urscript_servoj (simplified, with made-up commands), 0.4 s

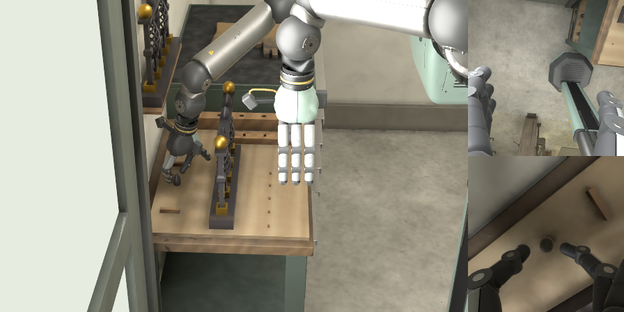R joints 80 4 -127 44 -53 4 -96, 689 -150 910, 20 -13 -97, -57 -82 -1, 37, tips 0 -29 145, 23 102 129, 0 25 146, -23 103 129. L joints 155 58 -142 127 -78 28 -123, 409 339 1268, 0 0 -100, 0 -100 0, 126, tips 0 76 145, 23 -74 147, 0 -74 147, -23 -74 147. Torso joints 921. Base. Camera 480 1578 2025, 3 -85 -52, -100 -3 -1
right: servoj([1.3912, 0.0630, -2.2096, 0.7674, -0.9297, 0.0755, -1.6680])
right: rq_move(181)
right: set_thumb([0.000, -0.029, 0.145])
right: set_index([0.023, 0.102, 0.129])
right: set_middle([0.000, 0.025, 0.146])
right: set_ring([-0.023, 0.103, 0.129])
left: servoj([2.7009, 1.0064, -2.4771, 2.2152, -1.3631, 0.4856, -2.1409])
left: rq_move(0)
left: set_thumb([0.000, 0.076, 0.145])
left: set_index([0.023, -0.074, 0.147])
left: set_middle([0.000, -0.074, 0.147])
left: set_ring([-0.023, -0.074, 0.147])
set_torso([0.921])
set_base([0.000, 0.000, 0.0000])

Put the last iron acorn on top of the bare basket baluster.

right: servoj([1.3458, 0.0304, -2.2287, 0.6871, -0.9049, 0.0939, -1.6854])
right: rq_move(183)
right: set_thumb([0.000, -0.028, 0.145])
right: set_index([0.023, 0.102, 0.128])
right: set_middle([0.000, 0.026, 0.146])
right: set_ring([-0.023, 0.103, 0.130])
set_base([0.000, 0.000, -0.0003])
